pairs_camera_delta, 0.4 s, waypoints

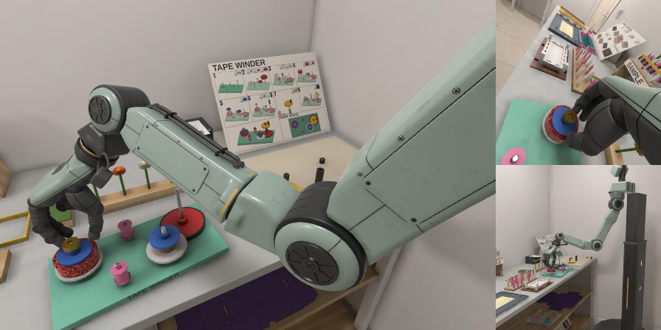R -314 126 529, 0 84 54, -100 5 -8, 34, tips 19 31 148, 31 85 150, 8 82 150, -13 48 80. Base. Camera 483, 0 -84 -54

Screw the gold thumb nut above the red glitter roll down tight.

position x=+29 y=-6 z=+9 rotation rx=+0.1 ry=+0.0 rz=+0.1 grip=-3 thumb thumb_x=+0 thumb_y=+0 thumb_z=+1 index index_x=-1 index_y=-6 index_z=-1 middle middle_x=+0 middle_y=+0 middle_z=+0 ring ring_x=+0 ring_y=+0 ring_z=+0 | base forward=+0 left=+0 turn_left=+0.0
